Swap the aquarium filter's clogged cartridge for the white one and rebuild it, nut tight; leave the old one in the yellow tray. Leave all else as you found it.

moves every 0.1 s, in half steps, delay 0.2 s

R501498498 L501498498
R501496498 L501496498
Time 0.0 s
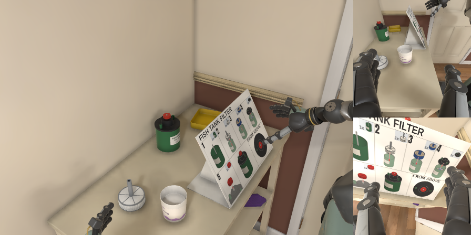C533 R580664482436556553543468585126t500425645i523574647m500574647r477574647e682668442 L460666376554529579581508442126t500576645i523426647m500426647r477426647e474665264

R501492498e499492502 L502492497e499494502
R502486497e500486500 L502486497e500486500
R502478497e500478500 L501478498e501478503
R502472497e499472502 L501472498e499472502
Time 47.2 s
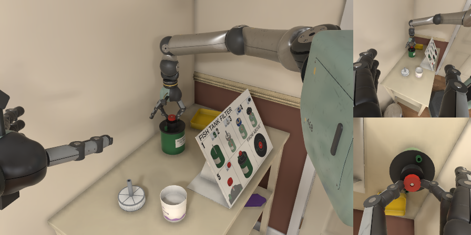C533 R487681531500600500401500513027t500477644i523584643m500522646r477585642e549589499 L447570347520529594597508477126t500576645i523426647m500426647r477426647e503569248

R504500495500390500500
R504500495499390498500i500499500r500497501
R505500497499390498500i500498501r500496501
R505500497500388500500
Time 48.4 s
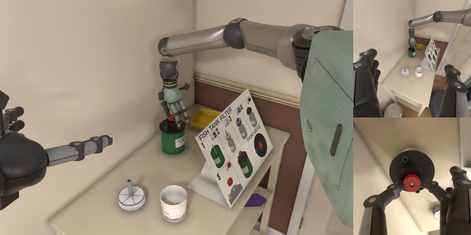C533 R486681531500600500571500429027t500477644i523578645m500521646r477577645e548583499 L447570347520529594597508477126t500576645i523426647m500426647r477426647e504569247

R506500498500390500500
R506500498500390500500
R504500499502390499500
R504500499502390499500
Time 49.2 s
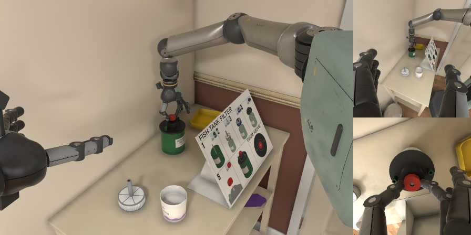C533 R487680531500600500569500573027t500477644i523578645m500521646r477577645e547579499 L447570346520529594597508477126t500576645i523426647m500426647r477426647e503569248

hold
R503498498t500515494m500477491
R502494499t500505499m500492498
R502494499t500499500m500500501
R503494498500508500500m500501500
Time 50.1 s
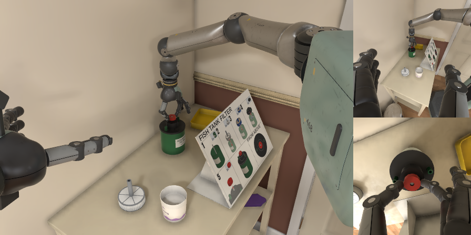C533 R487680531500600500582500558031t500475645i523578645m500524646r477577645e548579500 L447570347520529594597508477126t500576645i523426647m500426647r477426647e503569248

R502498499502610499500t500493500i500514492m500506500r500513493
R502498496502610499500t500496500i500513492r500517490
R502498496501610502500i500511492m500502500
R503498498501608502500i500510492r500509494e494504499
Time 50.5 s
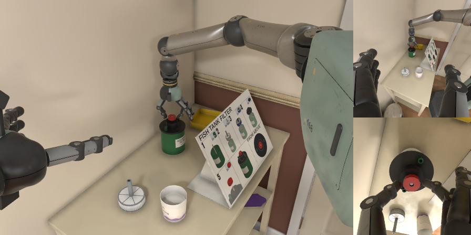C533 R487680531500600500598500479042t500469645i523588640m500529646r477587640e548581499 L447570347520529594597508477126t500576645i523426647m500426647r477426647e503569248

R503496498500612500500i500509493r500508494
R501494497502610499500
R502498496502608499500i500504497
R502498496501610502500
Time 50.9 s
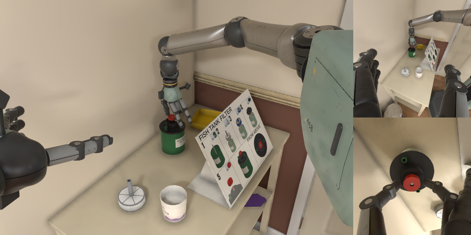C533 R487680531500600499551500414044t500468645i523600631m500530646r477600632e548582499 L447570347520529594597508477126t500576645i523426647m500426647r477426647e504569247

R503498498501608502500
R503498498500608500500
R502498496500610500500
R503496498503610501500
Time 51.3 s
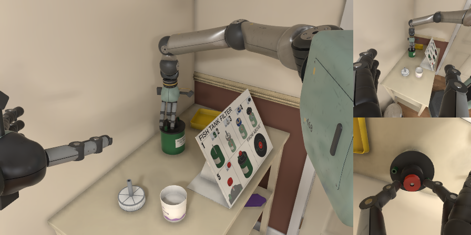C533 R487680531500600500471500404044t500468645i523603629m500530646r477602630e549584499 L447570347520529594597508477126t500576645i523426647m500426647r477426647e503569248

R502496496503608501500
R503498498500610500500
R503498498500612500500e491504494
R502498496501610502500
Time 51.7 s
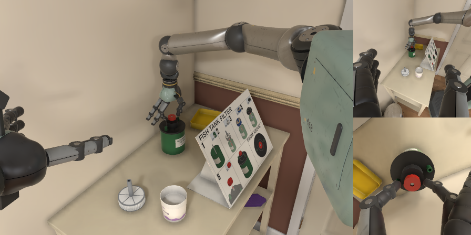C533 R487680531500600501415500447044t500468645i523603629m500530646r477602630e549586499 L447570347520529594597508477126t500576645i523426647m500426647r477426647e503569248

R501496497501608502500
R503498498500608500500
R502500496500610500500
R502500496501604502500
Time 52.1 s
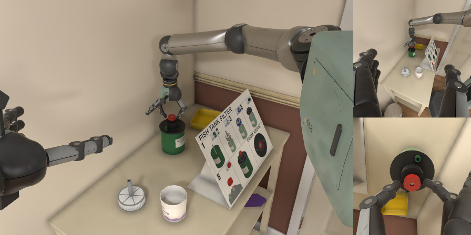C533 R487680531500600500404500528044t500468645i523603629m500530646r477602630e549587499 L447570347520529594597508477126t500576645i523426647m500426647r477426647e503569248

R503498498501564502500
R503496498500522500500
hold
hold
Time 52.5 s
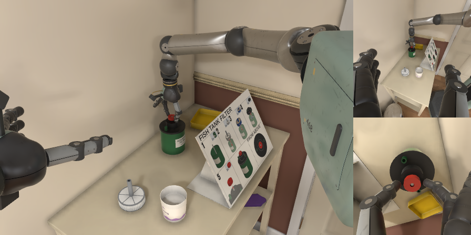C533 R487680531500600500444500583044t500468645i523603629m500530646r477602630e549589499 L447570347520529594597508477126t500576645i523426647m500426647r477426647e503569248

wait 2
Rt500503500m500497500
Rt500505500m500496500
Rm500496500
Rt500504500m500496500
Rt500504500m500496500
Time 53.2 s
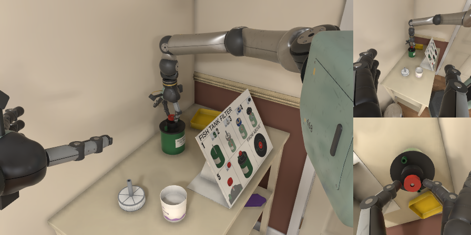C533 R487680531500600500444500583040t500470645i523603629m500528646r477602630e549589498 L447570347520529594597508477126t500576645i523426647m500426647r477426647e503569248

Rt500504500m500496500
Rt500504500m500496500
Rt500504500m500501500
Rt500503499m500494498
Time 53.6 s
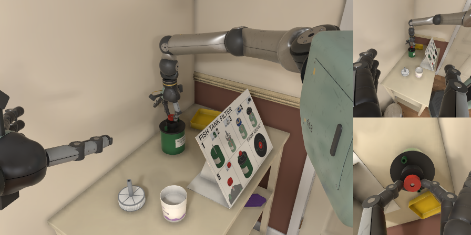C533 R487680531500600500444500583032t500474645i523603629m500524646r477602630e549589498 L447570347520529594597508477126t500576645i523426647m500426647r477426647e503569248

Rt500511497i500497502m500482494r500498502
Rt500518493i500494505m500470488r500494505
Rt500520492i500493505m500469486r500493506
R503498498500476500500t500521492i500494505m500469486r500493506
R503498498500432500500i500494505r500494505
R503498498500402500500i500493505r500494505
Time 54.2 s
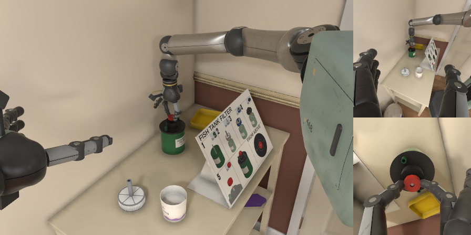C533 R486680531500600500444500583027t500477644i523599632m500522646r477599632e549589498 L447570347520529594597508477126t500576645i523426647m500426647r477426647e503569248

R503500498500392500500r500495504
R503500498500390500500i500494504
R503500498500392500500i500494504
R503500498500390500500
